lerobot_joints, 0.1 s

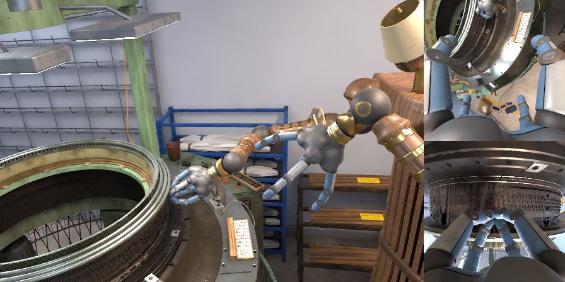R joints 37 74 -82 103 17 -80 26, 920 -155 237, 88 -14 -46, 43 66 61, 3, tips 0 -11 179, 12 0 178, 0 11 180, -12 0 179. L joints 68 92 -45 119 -75 88 -78, 602 257 509, 48 -43 -76, -70 -71 -4, 195, tips 0 110 179, 110 0 179, 0 -110 179, -110 0 179. Torso joints 541. Camera 906 1032 996, -12 -90 -41, -98 17 -7
{"right_j1.pos": 36.5, "right_j2.pos": 73.9, "right_j3.pos": -81.7, "right_j4.pos": 102.9, "right_j5.pos": 16.5, "right_j6.pos": -80.3, "right_j7.pos": 25.8, "right_grip.pos": 2, "right_thumb_x.pos": 0.0, "right_thumb_y.pos": -11.3, "right_thumb_z.pos": 178.6, "right_index_x.pos": 12.3, "right_index_y.pos": 0.0, "right_index_z.pos": 178.5, "right_middle_x.pos": 0.4, "right_middle_y.pos": 11.3, "right_middle_z.pos": 179.6, "right_ring_x.pos": -12.0, "right_ring_y.pos": -0.2, "right_ring_z.pos": 179.2, "left_j1.pos": 67.7, "left_j2.pos": 92.4, "left_j3.pos": -44.9, "left_j4.pos": 119.4, "left_j5.pos": -74.9, "left_j6.pos": 88.2, "left_j7.pos": -77.6, "left_grip.pos": 100, "left_thumb_x.pos": 0.0, "left_thumb_y.pos": 109.8, "left_thumb_z.pos": 178.8, "left_index_x.pos": 109.9, "left_index_y.pos": 0.0, "left_index_z.pos": 178.8, "left_middle_x.pos": 0.0, "left_middle_y.pos": -109.9, "left_middle_z.pos": 178.8, "left_ring_x.pos": -109.9, "left_ring_y.pos": 0.0, "left_ring_z.pos": 178.8, "t1.pos": 540.8}

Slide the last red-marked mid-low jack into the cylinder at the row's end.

{"right_j1.pos": 36.8, "right_j2.pos": 73.2, "right_j3.pos": -82.7, "right_j4.pos": 103.1, "right_j5.pos": 13.0, "right_j6.pos": -79.2, "right_j7.pos": 26.9, "right_grip.pos": 0, "right_thumb_x.pos": 0.0, "right_thumb_y.pos": -8.3, "right_thumb_z.pos": 176.9, "right_index_x.pos": 7.9, "right_index_y.pos": 0.5, "right_index_z.pos": 176.1, "right_middle_x.pos": -1.3, "right_middle_y.pos": 5.3, "right_middle_z.pos": 176.3, "right_ring_x.pos": -6.8, "right_ring_y.pos": 1.8, "right_ring_z.pos": 176.4, "left_j1.pos": 67.6, "left_j2.pos": 92.4, "left_j3.pos": -44.9, "left_j4.pos": 119.4, "left_j5.pos": -74.9, "left_j6.pos": 88.2, "left_j7.pos": -77.5, "left_grip.pos": 100, "left_thumb_x.pos": 0.0, "left_thumb_y.pos": 109.8, "left_thumb_z.pos": 178.8, "left_index_x.pos": 109.9, "left_index_y.pos": 0.0, "left_index_z.pos": 178.8, "left_middle_x.pos": 0.0, "left_middle_y.pos": -109.9, "left_middle_z.pos": 178.8, "left_ring_x.pos": -109.9, "left_ring_y.pos": 0.0, "left_ring_z.pos": 178.8, "t1.pos": 540.8}
